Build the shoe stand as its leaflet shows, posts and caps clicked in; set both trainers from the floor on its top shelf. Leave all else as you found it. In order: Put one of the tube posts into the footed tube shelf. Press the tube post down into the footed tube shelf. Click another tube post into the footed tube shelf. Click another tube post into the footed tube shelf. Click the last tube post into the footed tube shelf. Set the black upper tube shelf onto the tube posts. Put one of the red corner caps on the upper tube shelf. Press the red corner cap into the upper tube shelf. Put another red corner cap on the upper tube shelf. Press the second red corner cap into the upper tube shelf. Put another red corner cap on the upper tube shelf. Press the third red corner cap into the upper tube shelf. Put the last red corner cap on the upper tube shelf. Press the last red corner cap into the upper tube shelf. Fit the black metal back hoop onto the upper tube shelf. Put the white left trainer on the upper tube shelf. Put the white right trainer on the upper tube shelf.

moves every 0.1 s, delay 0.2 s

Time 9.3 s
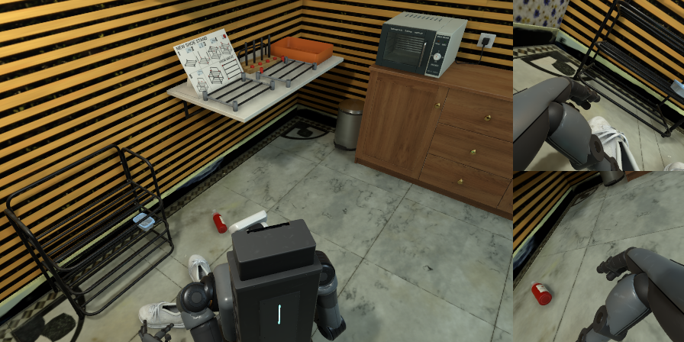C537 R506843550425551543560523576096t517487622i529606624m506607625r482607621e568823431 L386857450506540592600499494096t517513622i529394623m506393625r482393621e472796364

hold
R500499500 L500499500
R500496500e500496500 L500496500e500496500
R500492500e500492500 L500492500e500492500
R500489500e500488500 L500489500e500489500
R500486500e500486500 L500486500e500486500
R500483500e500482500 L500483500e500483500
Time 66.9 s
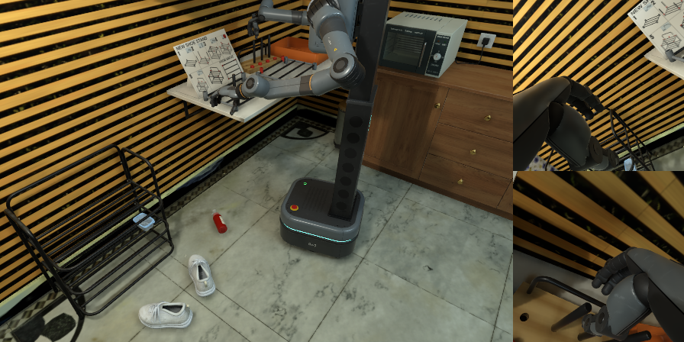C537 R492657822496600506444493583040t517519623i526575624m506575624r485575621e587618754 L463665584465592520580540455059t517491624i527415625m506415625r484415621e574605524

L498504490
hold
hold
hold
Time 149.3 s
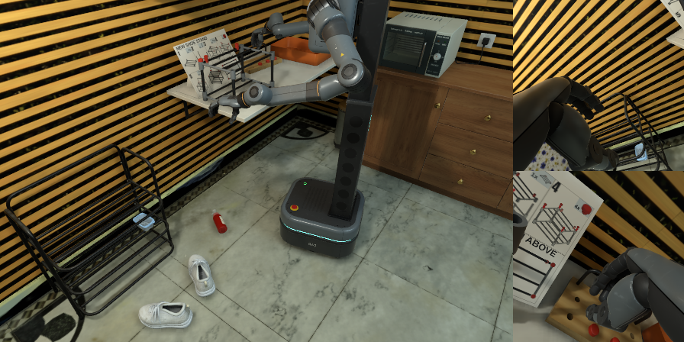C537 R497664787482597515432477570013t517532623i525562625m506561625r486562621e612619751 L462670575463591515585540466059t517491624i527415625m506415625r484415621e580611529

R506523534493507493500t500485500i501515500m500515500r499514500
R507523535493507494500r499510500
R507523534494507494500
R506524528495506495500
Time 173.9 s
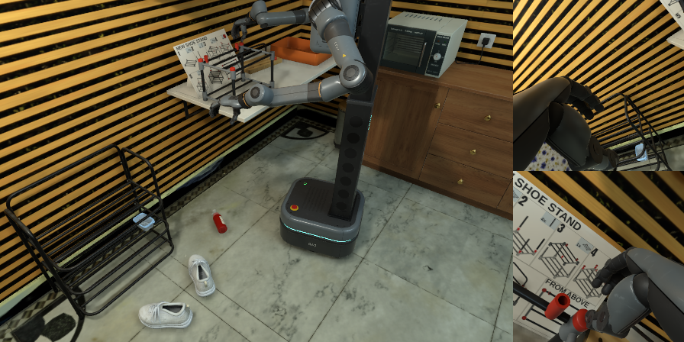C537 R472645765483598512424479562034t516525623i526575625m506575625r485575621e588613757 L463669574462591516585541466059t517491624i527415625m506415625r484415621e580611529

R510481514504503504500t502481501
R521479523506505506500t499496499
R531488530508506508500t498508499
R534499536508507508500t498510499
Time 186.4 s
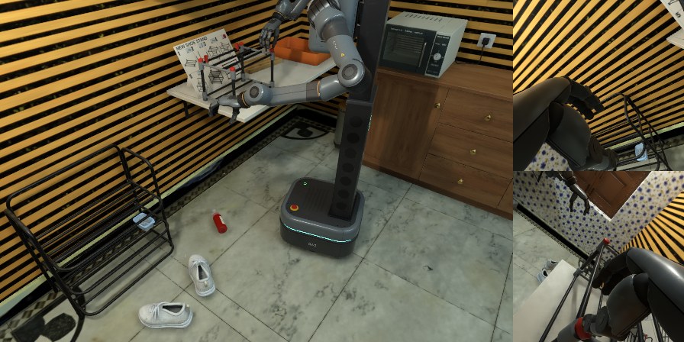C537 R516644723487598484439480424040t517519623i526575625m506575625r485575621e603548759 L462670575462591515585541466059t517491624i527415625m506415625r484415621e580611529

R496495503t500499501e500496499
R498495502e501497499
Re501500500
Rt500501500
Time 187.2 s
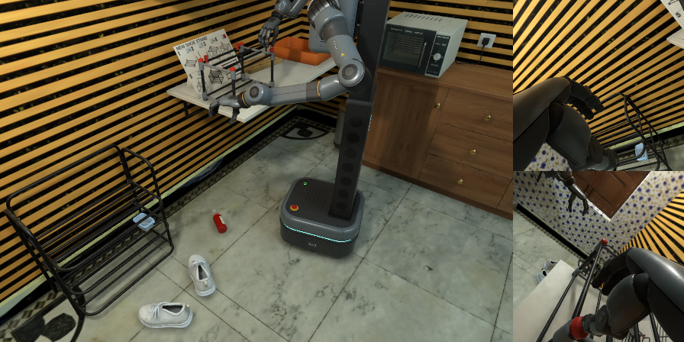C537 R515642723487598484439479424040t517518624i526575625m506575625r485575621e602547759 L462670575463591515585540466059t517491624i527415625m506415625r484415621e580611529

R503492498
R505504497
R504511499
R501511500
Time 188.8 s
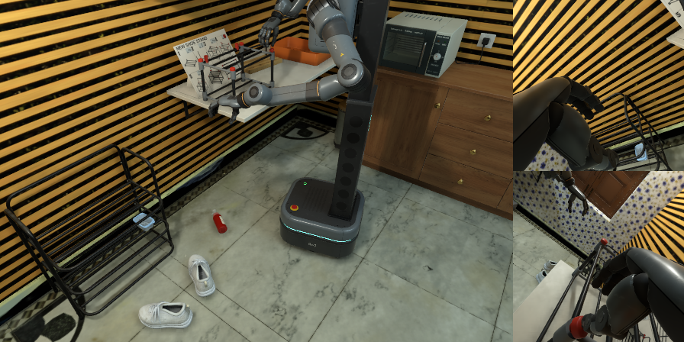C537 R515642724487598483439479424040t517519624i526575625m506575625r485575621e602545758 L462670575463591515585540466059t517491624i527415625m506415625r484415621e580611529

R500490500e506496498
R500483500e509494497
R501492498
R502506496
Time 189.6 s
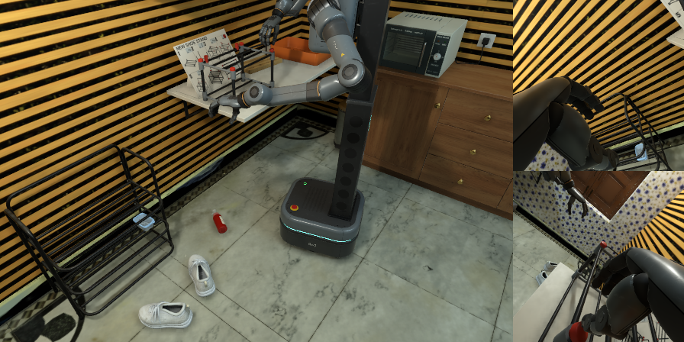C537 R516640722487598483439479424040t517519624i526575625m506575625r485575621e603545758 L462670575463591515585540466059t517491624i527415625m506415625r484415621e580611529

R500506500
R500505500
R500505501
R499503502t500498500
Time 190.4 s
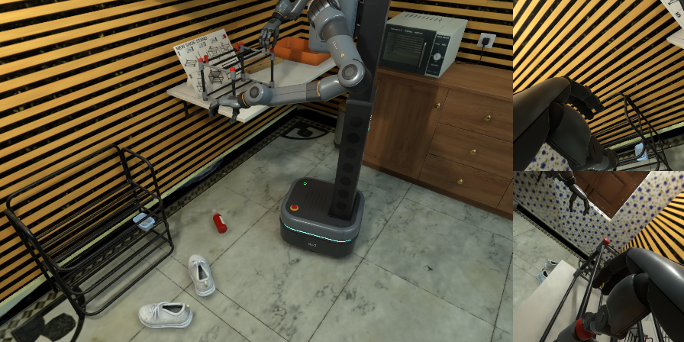C537 R515643723487598484439479424039t518520623i526575625m506575625r485575621e601545758 L462670575463591516585541466059t517491624i527415625m506415625r484415621e580611529

Rt500501500
hold
R499501500
R498503499
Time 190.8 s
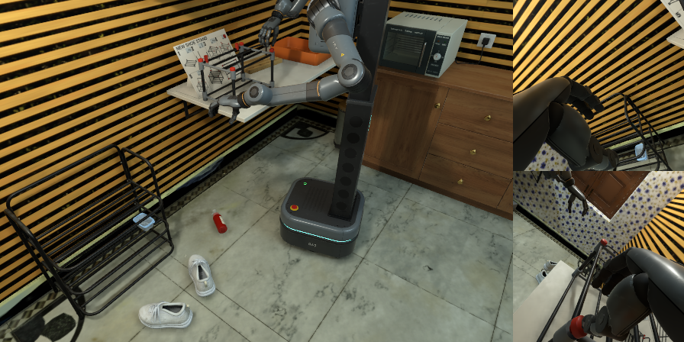C537 R515642724487598483439479424040t517518623i526575625m506575625r485575621e602545758 L462670575463591515585540466059t517491624i527415625m506415625r484415621e580611529

R497504498
R498505498
R500505499
R501504500
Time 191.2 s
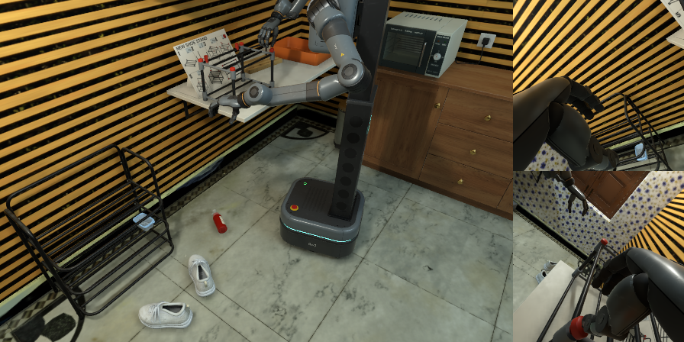C537 R514643723487598483439479424040t517518623i526575625m506575625r485575621e600545758 L462670575463591515585540466059t517491624i527415625m506415625r484415621e580611529

R502502500
R503501499
R504501499
R504501499
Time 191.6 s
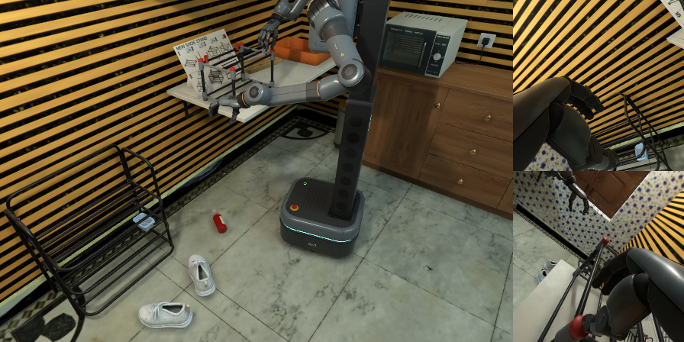C537 R515644723487598483439479424040t517519623i526575625m506575625r485575621e599545758 L462670575463591515585540466059t517491624i527415625m506415625r484415621e580611529

R503501499
Rt500498501
hold
hold
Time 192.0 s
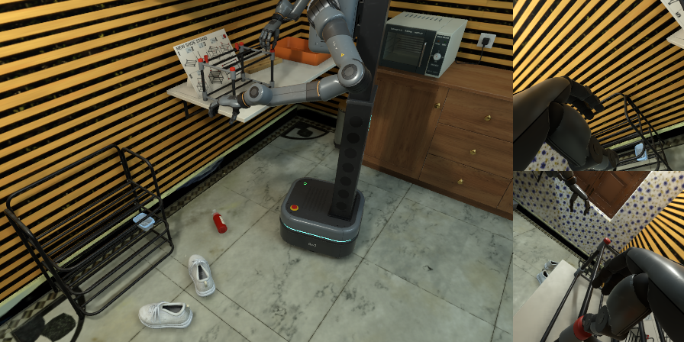C537 R516645722487598484439479424039t517519623i526575625m506575625r485575621e601546758 L462670575463591515585540466059t517491624i527415625m506415625r484415621e580611529

hold
hold
Rt500498500
hold
hold
Rt500498500
hold
hold
Rt500498500
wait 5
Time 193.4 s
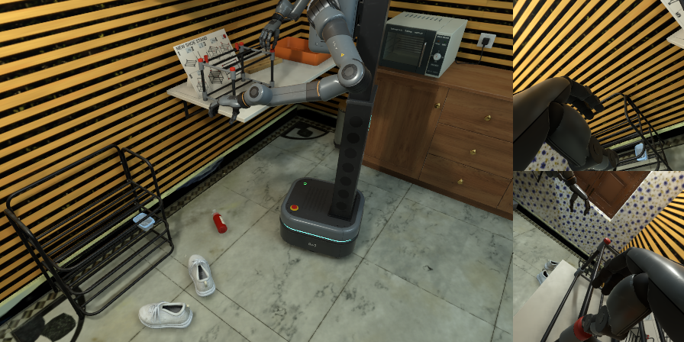C537 R516644722487598484439479424040t517518624i526575625m506575625r485575621e601546758 L462670575463591515585540466059t517491624i527415625m506415625r484415621e580611529

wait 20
Rt500499500
hold
hold
hold
hold
hold
hold
hold
hold
hold
hold
hold
hold
hold
hold
hold
hold
Rt500499501
hold
hold
R498500503
R496500505
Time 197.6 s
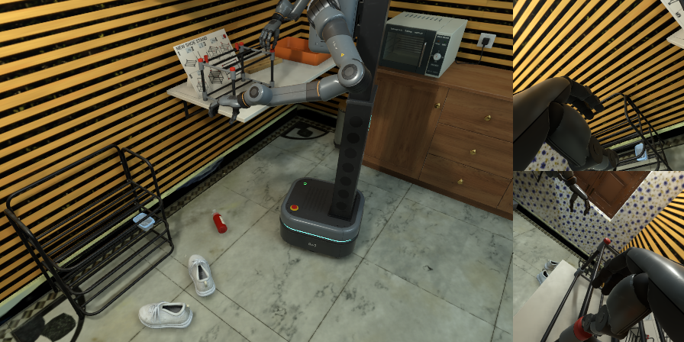C537 R516644722487598484439479424040t517519624i526575625m506575625r485575621e601546758 L462670575463591515585540466059t517491624i527415625m506415625r484415621e580611529

R496504504
R497510502
R498515502t498499499
R498519502e488504501
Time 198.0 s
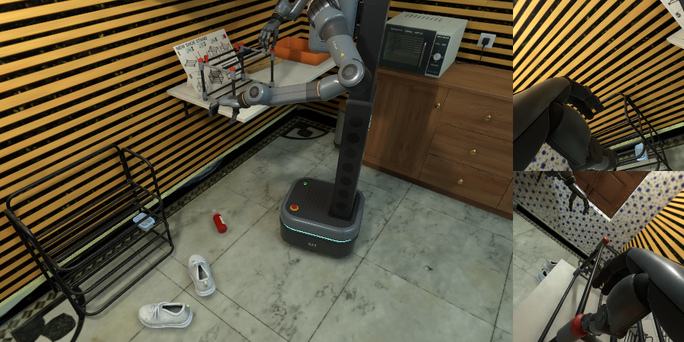C537 R515645723487598483439479424040t519518624i526575625m506575625r485575621e600545758 L462670575463591515585541466059t517491624i527415625m506415625r484415621e580611529

R497519502500500501500t497499500e491505501
R497518501t496498501
R495503503500500499500t496497502i500501500m500501500r500501500 B500500500
Rt495496502
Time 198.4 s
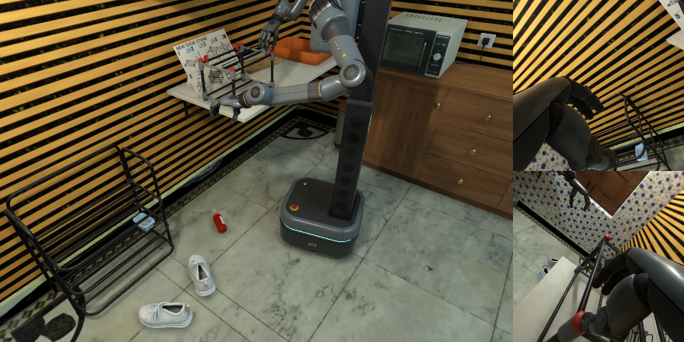C537 R515645724488598486438482424039t519520622i526575625m506575625r485575621e596544757 L463669574462591516585541466059t517491624i527415625m506415625r484415621e580611529

hold
R501504500
hold
R500504501t499500500
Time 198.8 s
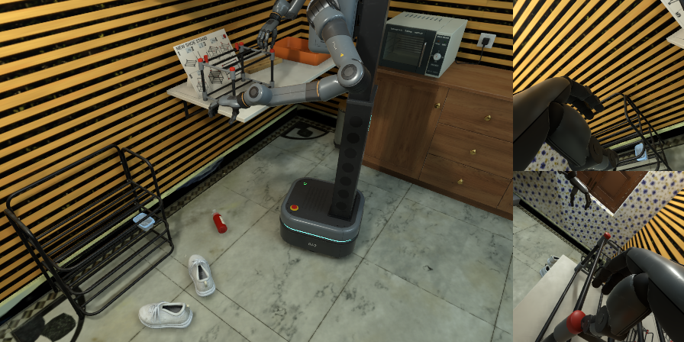C537 R514645724490599487438484423043t517517624i526576625m506576625r485576621e596542756 L462670575463591516585540466059t517491624i527415625m506415625r484415621e580611529

R499503502
R500502501
R500501501
R501500501
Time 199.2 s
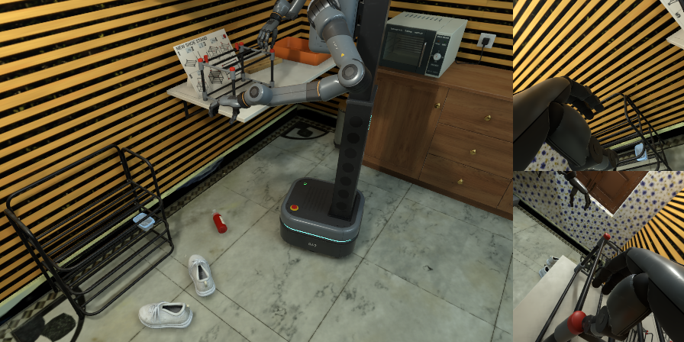C537 R514645724490599486438483423042t516517624i526576625m506576625r485576621e596543757 L462670575463591516585541466059t517491624i527415625m506415625r484415621e580611529

R501496502499501502500t500504500i500495500m500495500r500495500
R503485504497502504500t501505500
R505479510496505505500t501505500i500495500m500495500r500495500
R505487520497511505500t501509499i500496499m500497499 L501500500
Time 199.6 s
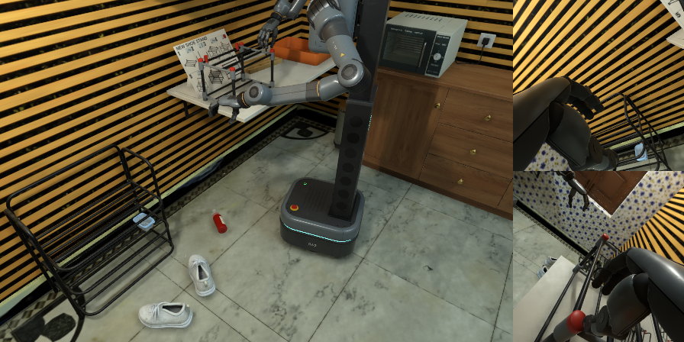C537 R514643725488598485437481424038t516519624i526573625m506574625r485574621e598543757 L462670575463591516585540466059t517491624i527415625m506415625r484415621e580611529

R504496527498515504500t501500500i500499500m500499500
R501500525498514504500t501500500e544548508
R500501523498513504500t500498500e540553504
R502502528498515503500e533538497
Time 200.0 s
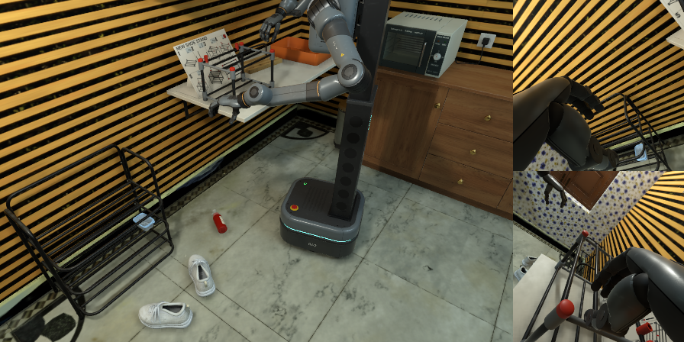C537 R516638734478596484427473437029t517525623i526570624m506570625r485570621e614550759 L462670575463591516585541466059t517491624i527415625m506415625r484415621e580611529

R503501530498517504500
R503500530498517504500
R502501531498517504500
R501501532498517504500
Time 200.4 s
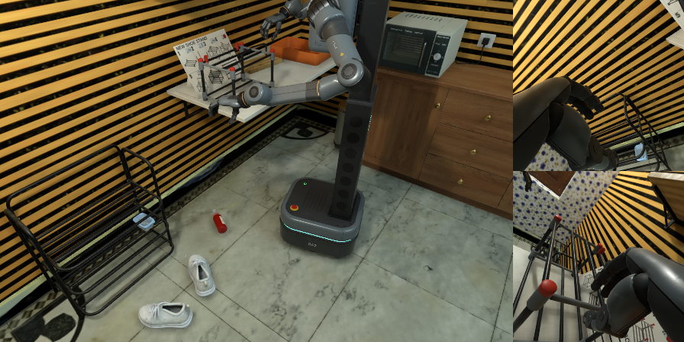C537 R516639746469594487417466457030t517524623i526570625m506570625r485570621e629568759 L462670575463591516585540466059t517491624i527415625m506415625r484415621e580611529

R501502532499517504500
R500503532499517504500
R498504533498518504500
R497505534498518503500
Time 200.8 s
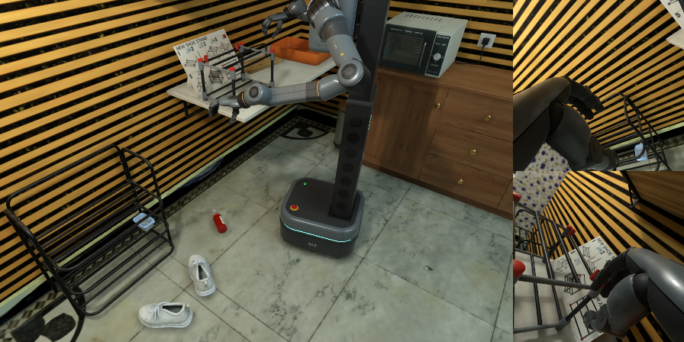C537 R516639760460592494411460480030t517524623i526570625m506570625r485570621e637575755 L462670575463591515585540466059t517491624i527415625m506415625r484415621e580611529

R495506535498517502500
R493509538499517501500
R490511540499518500500
R487514542498518499500
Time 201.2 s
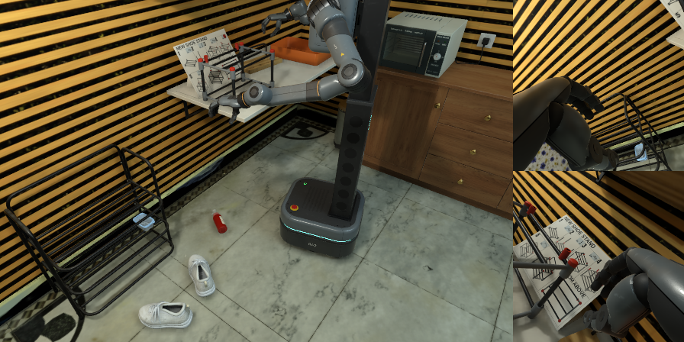C537 R514641776456590502410456506030t517524623i526570625m506570625r485570621e639582754 L462670575463591516585540466059t517491624i527415625m506415625r484415621e580611529

R485517543498516498500
R482518543498515497500
R481519543499515496500
R480519544499515495500
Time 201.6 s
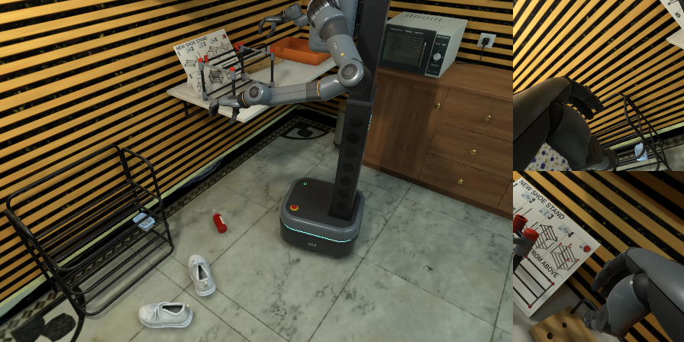C537 R508648795459591510414458530030t517524623i526570625m506570625r485570621e631587758 L462670575463591515585540466059t517491624i527415625m506415625r484415621e580611529

R480519544498515495500
R481519544498515496500
R481520543499515496500
R481520543499515495500
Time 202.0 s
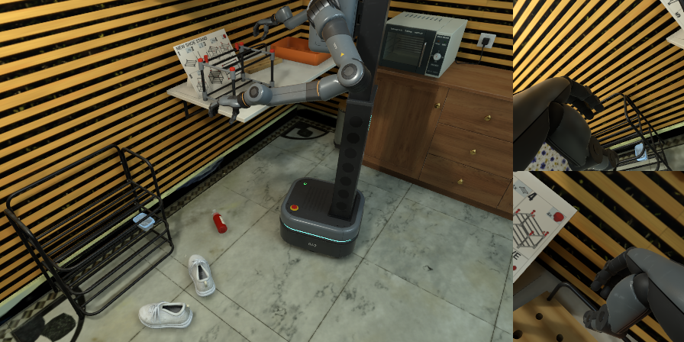C537 R500657815468594515421465550030t517524623i526570625m506570625r485570621e614589764 L462670575463591515585540466059t517491624i527415625m506415625r484415621e580611529

R481520543498514495500
R485520532499511497500
R491522517500506498500
R497518506501503499500
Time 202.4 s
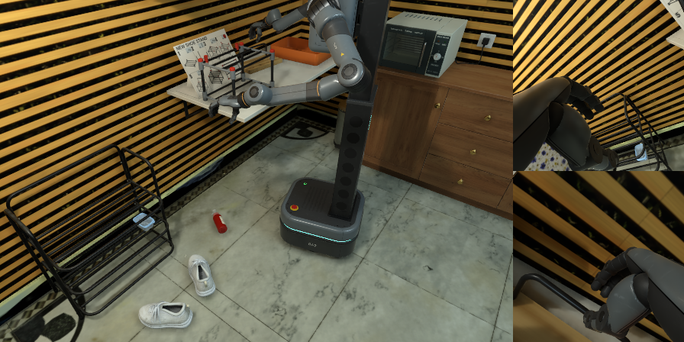C537 R493666834478596518431472567030t517524623i526570625m506570625r485570621e594594765 L462670575463591515585540466059t517491624i527415625m506415625r484415621e580611529

hold
hold
hold
R500508504500500499500
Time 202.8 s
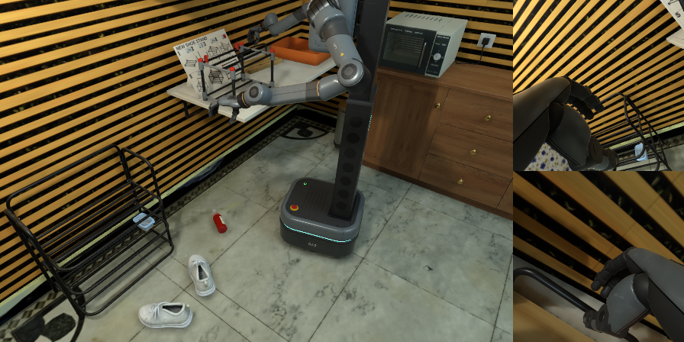C537 R491671836480596519434472570030t517524623i526570625m506570625r485570621e586600763 L462670575463591515585540466059t517491624i527415625m506415625r484415621e580611529

R499515506501501499500
R498517505501501499500
R498516504
R499509502
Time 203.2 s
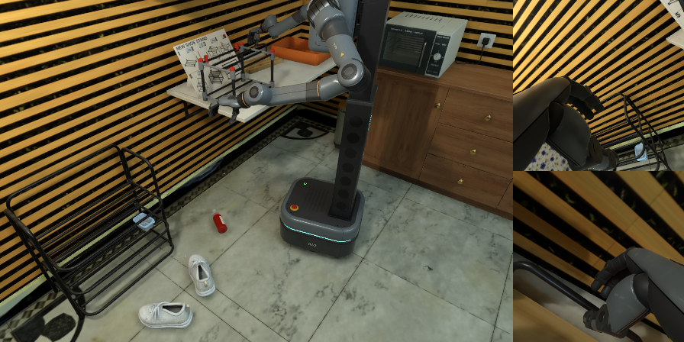C537 R491676838481596520434472570030t517524623i526570625m506570625r485570621e583603761 L462670575463591515585540466059t517491624i527415625m506415625r484415621e580611529

hold
R500499500
hold
Rt500502500i500497500m500497500r500497500
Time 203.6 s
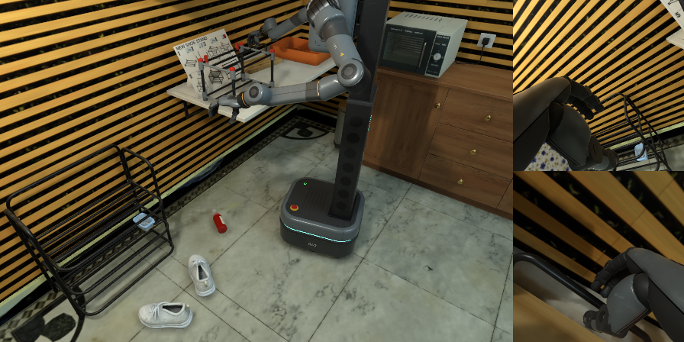C537 R491679839481596520434473570030t517524623i526570625m506570625r485570621e579606759 L462670575463591515585540466059t517491624i527415625m506415625r484415621e580611529

Rt500504500i500495500m500495500r500495500
Ri500495500m500494500r500495500
Rt500504500i500495500m500494500r500495500
Rt500503500i500495500m500494500r500495500
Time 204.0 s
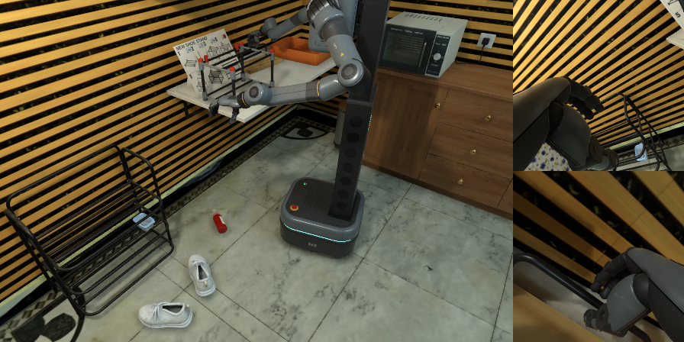C537 R490679839481596520434473570024t517526623i525567625m506567625r486567621e579606759 L462670575463591515585540466059t517491624i527415625m506415625r484415621e580611529

Rt500503500i500495500m500494500r500495500
Rt500503501i499495500m500494500r500495500
Rt500503501i499495500m500494500r500495500
Rt500504500i499494500m500494500r500495500
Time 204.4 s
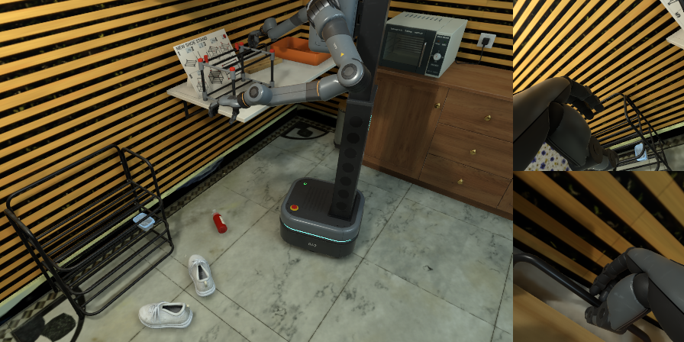C537 R490679839481596520434472570014t517530623i525561625m506559625r486561621e579606759 L462670575463591515585540466059t517491624i527415625m506415625r484415621e580611529

Rt500501500i499494500m500499500r500495500
Rt500503499m500498499r501494500
Rt500509498i500498499m500497498r501494500
Rt501515496i500496497m500496498r500498499
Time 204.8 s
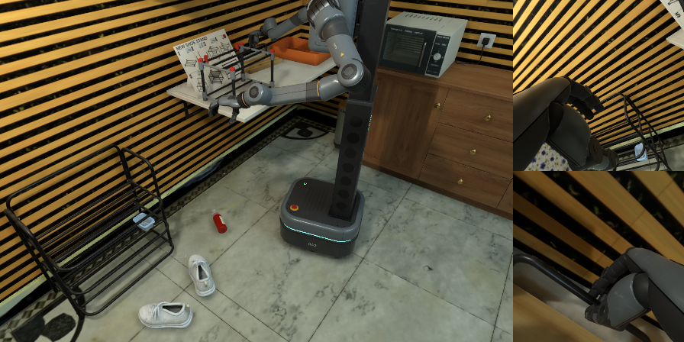C537 R490679839481596520434472570009t517530624i524555626m506556626r487555621e579606759 L462670575463591516585540466059t517491624i527415625m506415625r484415621e580611529

Rt502518495i500494497m500495498r500496498
hold
Rr500496498
hold
Rt502516495
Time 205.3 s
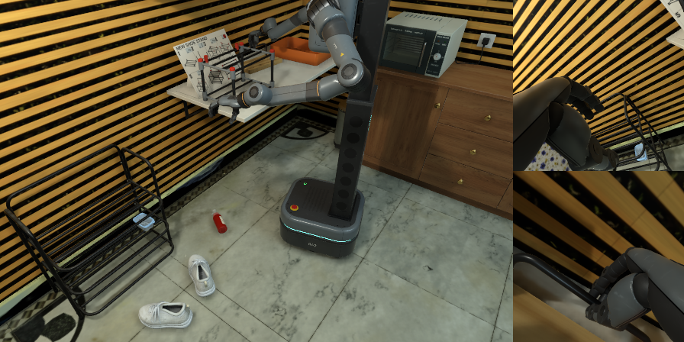C537 R490679839481596520434473570007t517532624i524555625m506555625r487555622e579606759 L462670575463591515585540466059t517491624i527415625m506415625r484415621e580611529

Rr500497499
R500498500
R500487500
R500474500
R502463495500500501500
R504457488500499501500
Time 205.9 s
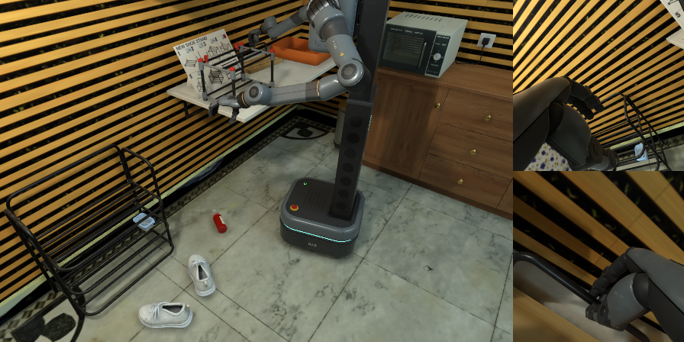C537 R490675839481596520434473570007t517532624i524555625m506555625r487555622e581604760 L462670575463591515585540466059t517491624i527415625m506415625r484415621e580611529

R506454482501498501500
R507452478
R507451476501498501500
R507452476501498501500e525460503
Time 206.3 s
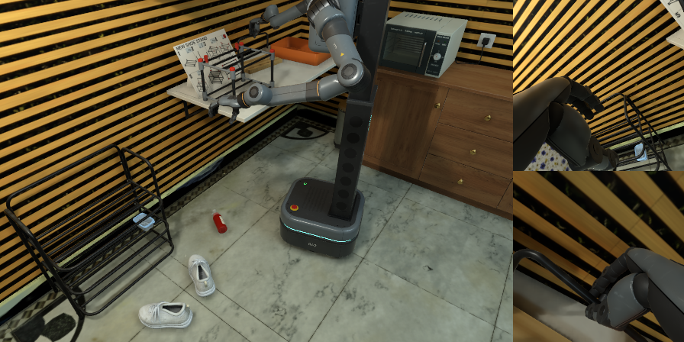C537 R492657833480596521434471569007t517532624i524556625m506555625r487554621e592592765 L462670575463591516585540466059t517491624i527415625m506415625r484415621e580611529

R507452476501498501500
R507452476
R505453473500498501500
R501455470501498501500
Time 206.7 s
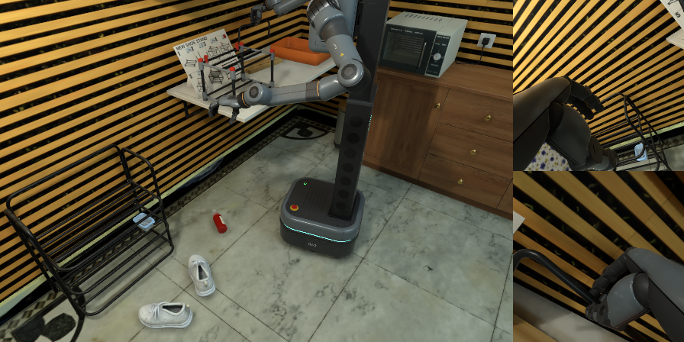C537 R495635823477595523433468567007t517532624i524556625m506555625r487554621e604576767 L462670575463591515585540466059t517491624i527415625m506415625r484415621e580611529

R496460465500498500500
R490467460500498500500
R483477456500498500500
R478486454499498499500
